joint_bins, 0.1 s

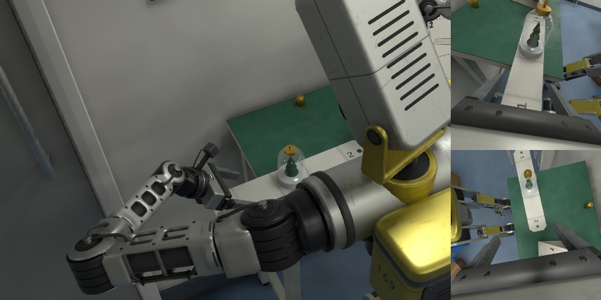R joints 126 66 -110 124 -57 72 -36, 342 -172 214, 0 43 -90, 100 0 0, 110. L joints 64 68 -89 109 -55 45 -76, 379 155 26, 1 -78 -63, -100 -1 0, 95. Torso joints 354. Base. Camera -425 404 1024, 68 -19 -71, -38 -92 -12

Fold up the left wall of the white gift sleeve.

128 128 128 128 128 128 128 255 126 127 128 127 129 126 125 219 128 128 128 128
